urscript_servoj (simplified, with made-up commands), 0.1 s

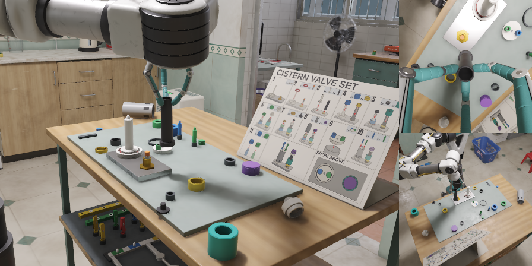R joints 77 69 -60 118 -88 106 -134, 403 -285 1012, 0 0 -100, 100 2 0, 23, tips 0 -19 198, 17 10 199, -13 8 199. Torso joints 345. Base. Camera -204 -1025 1240, 66 68 -31, 72 -69 3
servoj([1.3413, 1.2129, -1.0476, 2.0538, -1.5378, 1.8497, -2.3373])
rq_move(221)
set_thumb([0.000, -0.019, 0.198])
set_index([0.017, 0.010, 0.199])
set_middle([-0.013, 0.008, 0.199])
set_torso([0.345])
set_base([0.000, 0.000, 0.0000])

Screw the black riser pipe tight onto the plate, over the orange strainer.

servoj([1.3650, 1.1772, -1.0706, 2.1393, -1.5030, 1.8540, -2.6278])
rq_move(243)
set_thumb([0.000, -0.005, 0.194])
set_index([-0.001, -0.001, 0.192])
set_middle([0.005, -0.002, 0.192])
set_torso([0.346])
